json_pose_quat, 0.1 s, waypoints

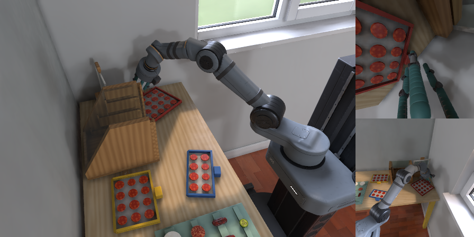R 549 -612 51, 28 -46 -84, 96 8 28, 52. Base. Camera 648 413 768, -21 -71 -68, -95 30 -2
{"arm": {"position": [0.549, -0.612, 0.051], "rotation": [0.274, 0.676, 0.681, -0.068], "gripper": 0.052}, "base": [0.000, 0.000, 0.000]}

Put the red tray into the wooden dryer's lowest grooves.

{"arm": {"position": [0.549, -0.615, 0.046], "rotation": [0.274, 0.674, 0.683, -0.067]}}
